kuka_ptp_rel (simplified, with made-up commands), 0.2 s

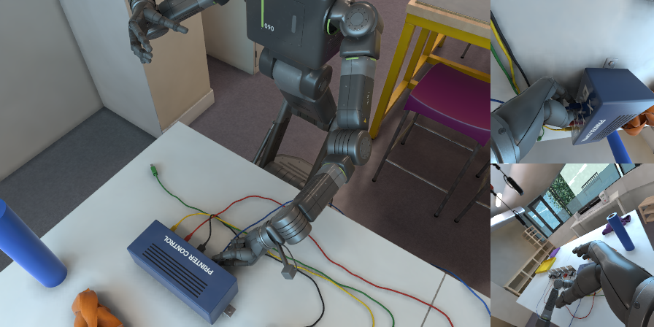R joints 51 42 -23 121 -103 52 -98, 439 -64 427, -4 98 -18, 99 6 9, 96, tips 15 -12 123, 21 106 124, 4 106 125, -13 107 122, -28 104 102. L joints 42 25 -13 58 64 -69 132, 661 263 45, 72 -68 -13, 16 -2 99, 0, tips 12 -40 122, 15 -62 127, 7 -45 63, -10 -43 56, -22 -42 51. Torso joints 391. Base. Camera 914 599 953, -46 -42 -78, -64 76 -3

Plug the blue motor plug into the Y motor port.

R: PTP_REL {A1 0.02, A2 0.00, A3 0.00, A4 0.05, A5 -0.04, A6 0.02, A7 0.07}
L: PTP_REL {A1 -0.92, A2 0.14, A3 0.19, A4 0.77, A5 0.06, A6 0.22, A7 0.01}
L: GRIP(0.6)
L: SET_thumb({thumb_x -2.6, thumb_y 22.4, thumb_z 10.4})
L: SET_index({index_x -4.9, index_y -23.4, index_z 10.9})
L: SET_middle({middle_x 0.1, middle_y 1.0, middle_z 3.3})
L: SET_ring({ring_x 0.2, ring_y 0.3, ring_z 2.2})
L: SET_little({little_x 1.0, little_y 2.5, little_z 3.6})
SET_base({forward 0.3, left 0.0, turn_left -0.05})
